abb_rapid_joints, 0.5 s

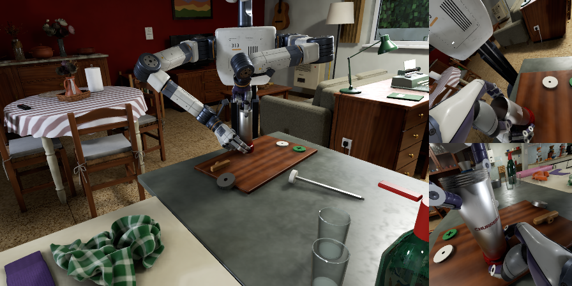R joints 82 37 -134 115 146 31 -5, 429 -8 35, -13 73 -67, 99 17 0, 57, tips 15 11 125, 24 83 125, 7 83 125, -10 43 56, -22 41 51. L joints 91 12 -97 83 126 -96 -110, 428 -2 189, 0 0 -100, 100 0 0, 47, tips 15 -15 124, 24 -77 125, 6 -78 126, -10 -42 56, -22 -42 51. Torso joints 718. Base. Camera 1582 -23 519, -92 -9 -37, -8 100 -4
T_ROB_R: MoveAbsJ [81.9,37.4,-133.9,115.0,146.3,31.2,-4.7], vmax, fine, tool0;
T_ROB_R: g_MoveTo 56.8;
T_ROB_R: Set_thumb [14.9,11.0,124.6];
T_ROB_R: Set_index [24.1,82.9,125.4];
T_ROB_R: Set_middle [6.8,82.7,125.5];
T_ROB_R: Set_ring [-9.7,42.7,55.8];
T_ROB_R: Set_little [-21.8,41.4,50.7];
T_ROB_L: MoveAbsJ [90.9,12.1,-97.0,82.8,126.4,-95.9,-109.7], vmax, fine, tool0;
T_ROB_L: g_MoveTo 47.2;
T_ROB_L: Set_thumb [15.5,-14.9,124.2];
T_ROB_L: Set_index [23.7,-76.7,125.2];
T_ROB_L: Set_middle [5.9,-77.5,125.7];
T_ROB_L: Set_ring [-10.0,-42.3,56.1];
T_ROB_L: Set_little [-21.8,-41.8,50.6];
Set_torso [717.6];
Set_base [0.0,0.0,0.0];

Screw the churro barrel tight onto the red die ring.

T_ROB_R: MoveAbsJ [81.9,37.5,-133.9,115.1,146.1,31.2,-4.7], vmax, fine, tool0;
T_ROB_R: g_MoveTo 41.9;
T_ROB_R: Set_thumb [17.2,53.9,112.6];
T_ROB_R: Set_index [21.8,59.1,121.4];
T_ROB_R: Set_middle [6.3,60.5,120.1];
T_ROB_R: Set_ring [-9.9,42.5,55.9];
T_ROB_R: Set_little [-21.3,41.0,51.6];
T_ROB_L: MoveAbsJ [91.6,22.5,-97.6,92.4,127.8,-75.3,-81.7], vmax, fine, tool0;
T_ROB_L: g_MoveTo 60.2;
T_ROB_L: Set_thumb [15.6,-9.1,124.3];
T_ROB_L: Set_index [24.3,-85.1,125.4];
T_ROB_L: Set_middle [5.9,-84.0,125.8];
T_ROB_L: Set_ring [-10.0,-41.8,60.9];
T_ROB_L: Set_little [-21.4,-40.0,55.4];
Set_base [0.0,-0.1,0.0];
